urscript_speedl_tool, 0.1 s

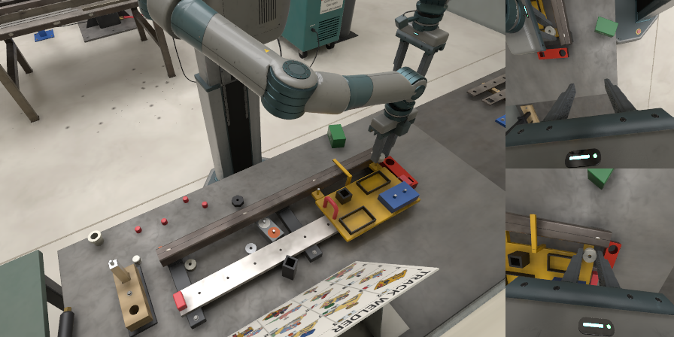R 360 734 672, 0 100 0, 87 0 49, 31. L 443 577 844, 0 100 0, -48 0 88, 69. Base. Camera 835, -4 76 65, 100 5 0

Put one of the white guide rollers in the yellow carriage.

speedl(in_tool([-0.002, -0.011, -0.004, 0.00, 0.00, 0.00]), a=5) # right
rq_move(214) # right
speedl(in_tool([0.000, 0.000, 0.000, 0.00, 0.00, 0.00]), a=5) # left
rq_move(118) # left
set_base([0.000, 0.000, 0.00])
